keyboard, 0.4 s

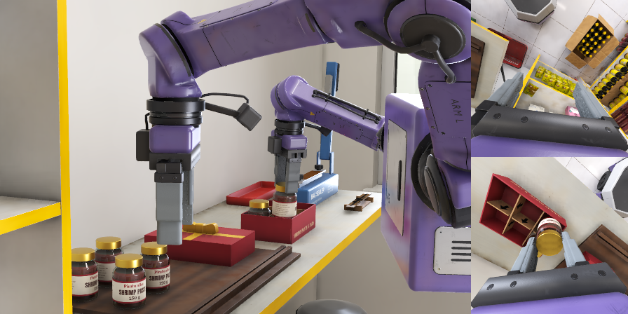R 121 317 1795, -3 100 8, 38 9 -92, 46. L -70 215 934, 0 100 0, -7 0 -100, 94. Base. Camera 1290, 0 14 99, 100 -1 0

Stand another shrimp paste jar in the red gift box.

R> a3 f41 w8 k5 l2 x10
